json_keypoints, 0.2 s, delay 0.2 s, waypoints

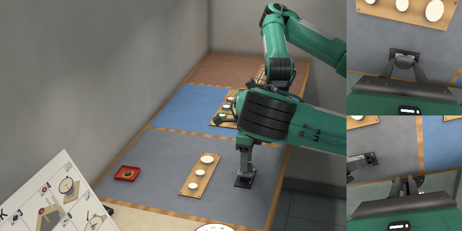R 377 -33 108, 0 0 -100, -7 -100 0, 22. L 449 116 60, 0 0 -100, -7 -100 0, 53. Base. Camera 322 1285 820, 26 -85 -45, -96 -27 -4
{"right": {"points": [377.1, -32.4, 228.2, 378.3, -12.0, 108.1, 375.5, -53.8, 108.3]}, "left": {"points": [448.7, 115.9, 180.0, 446.6, 79.7, 59.8, 451.6, 152.9, 60.1]}, "base": [0.0, 0.0, 0.000]}

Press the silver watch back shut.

{"right": {"points": [378.4, -32.5, 228.6, 378.8, -11.9, 108.6, 375.9, -53.7, 108.7]}, "left": {"points": [448.0, 116.1, 182.5, 446.1, 79.9, 62.5, 451.1, 152.7, 62.6]}, "base": [-0.6, -0.4, 0.000]}
